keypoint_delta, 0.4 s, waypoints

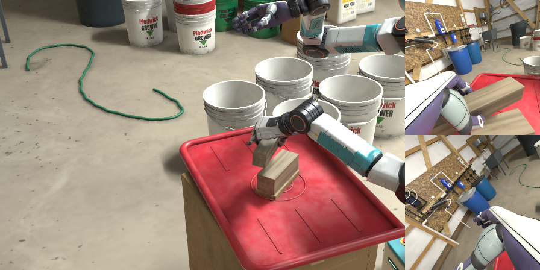R 103 642 1697, -74 19 -64, -61 21 77, 93, tips 15 -10 122, 21 103 119, 4 105 123, -13 105 119, -28 101 98. L 149 923 1476, 4 90 42, 90 15 -41, 36, tips 14 -17 122, 22 -68 123, 4 -67 123, -12 -67 119, -28 -96 102. Camera 1716, -3 52 85, 100 5 0

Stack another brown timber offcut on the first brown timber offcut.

R500500500 L511552532510495496546503497t503477495i499511498m500505498r500501500l500500500
